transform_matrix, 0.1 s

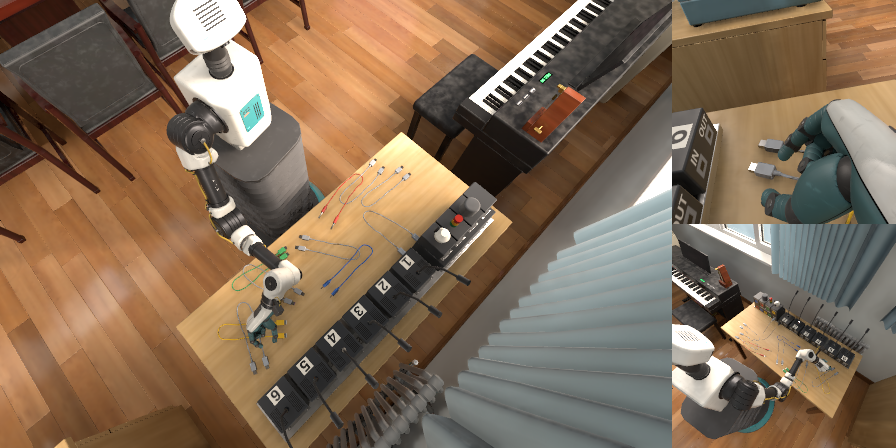R 505 -518 93, 59 -38 -71, -54 -84 1, 17, tips 15 24 124, 15 70 125, 6 43 74, -10 40 66, -22 40 59. Base. Camera 687 -386 1199, -21 28 -94, 80 59 0
matrix: 0.602 -0.543 0.585 0.505 -0.385 -0.839 -0.384 -0.518 0.700 0.005 -0.714 0.093; gripper: 0.017; thumb: 0.015 0.024 0.124; index: 0.015 0.070 0.125; middle: 0.006 0.043 0.074; ring: -0.010 0.040 0.066; little: -0.022 0.040 0.059
base: 0.000 0.000 0.000

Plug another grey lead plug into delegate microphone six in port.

matrix: 0.601 -0.543 0.586 0.502 -0.385 -0.839 -0.383 -0.522 0.700 0.005 -0.714 0.090; index: 0.016 0.070 0.125; middle: 0.006 0.043 0.075; ring: -0.010 0.041 0.066; little: -0.021 0.040 0.058
